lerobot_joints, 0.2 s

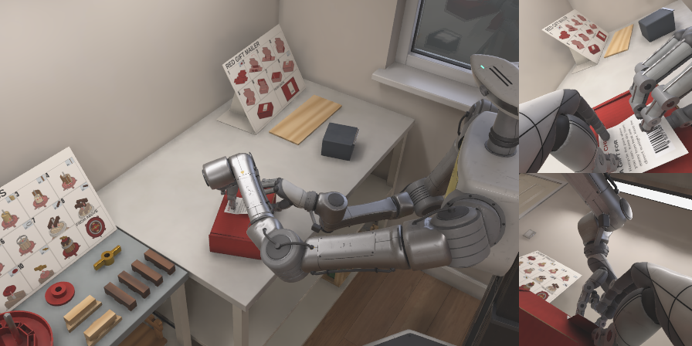R joints 13 13 -38 91 -82 -30 99, 653 -21 107, 85 19 -50, 50 8 86, 21, tips 15 30 134, 25 67 135, 6 67 135, -11 67 131. L joints 62 24 -51 71 77 -62 -19, 731 -6 91, -7 -3 -100, -38 93 0, 11, tips 15 -31 135, 16 -71 136, 7 -47 81, -11 -44 72. Torso joints 763. Base. Camera 164 1114 1257, 30 -70 -64, -92 -40 1
{"right_j1.pos": 12.6, "right_j2.pos": 12.8, "right_j3.pos": -38.2, "right_j4.pos": 91.1, "right_j5.pos": -82.0, "right_j6.pos": -29.9, "right_j7.pos": 98.6, "right_grip.pos": 20, "right_thumb_x.pos": 15.2, "right_thumb_y.pos": 29.7, "right_thumb_z.pos": 133.8, "right_index_x.pos": 24.6, "right_index_y.pos": 67.1, "right_index_z.pos": 135.5, "right_middle_x.pos": 6.3, "right_middle_y.pos": 67.3, "right_middle_z.pos": 135.0, "right_ring_x.pos": -11.3, "right_ring_y.pos": 66.7, "right_ring_z.pos": 131.4, "left_j1.pos": 61.7, "left_j2.pos": 23.8, "left_j3.pos": -51.2, "left_j4.pos": 71.2, "left_j5.pos": 77.1, "left_j6.pos": -62.3, "left_j7.pos": -19.2, "left_grip.pos": 11, "left_thumb_x.pos": 15.3, "left_thumb_y.pos": -31.4, "left_thumb_z.pos": 134.7, "left_index_x.pos": 16.0, "left_index_y.pos": -70.7, "left_index_z.pos": 135.5, "left_middle_x.pos": 6.7, "left_middle_y.pos": -46.9, "left_middle_z.pos": 80.6, "left_ring_x.pos": -10.6, "left_ring_y.pos": -43.6, "left_ring_z.pos": 71.6, "t1.pos": 762.7, "forward.pos": 0.0, "left.pos": 0.0, "turn_left.pos": 0.0}

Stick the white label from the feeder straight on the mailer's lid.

{"right_j1.pos": 12.5, "right_j2.pos": 12.8, "right_j3.pos": -38.1, "right_j4.pos": 91.2, "right_j5.pos": -81.6, "right_j6.pos": -29.9, "right_j7.pos": 98.3, "right_grip.pos": 23, "right_thumb_x.pos": 15.0, "right_thumb_y.pos": 27.0, "right_thumb_z.pos": 133.7, "right_index_x.pos": 24.7, "right_index_y.pos": 67.1, "right_index_z.pos": 135.6, "right_middle_x.pos": 6.3, "right_middle_y.pos": 66.8, "right_middle_z.pos": 135.1, "right_ring_x.pos": -11.3, "right_ring_y.pos": 67.7, "right_ring_z.pos": 131.6, "left_j1.pos": 61.3, "left_j2.pos": 23.4, "left_j3.pos": -51.4, "left_j4.pos": 70.2, "left_j5.pos": 77.3, "left_j6.pos": -61.9, "left_j7.pos": -20.1, "left_grip.pos": 13, "left_thumb_x.pos": 15.6, "left_thumb_y.pos": -30.4, "left_thumb_z.pos": 134.2, "left_index_x.pos": 14.4, "left_index_y.pos": -74.1, "left_index_z.pos": 136.1, "left_middle_x.pos": 6.8, "left_middle_y.pos": -46.8, "left_middle_z.pos": 80.7, "left_ring_x.pos": -10.5, "left_ring_y.pos": -43.5, "left_ring_z.pos": 71.7, "t1.pos": 762.0, "forward.pos": -0.2, "left.pos": 0.0, "turn_left.pos": 0.0}
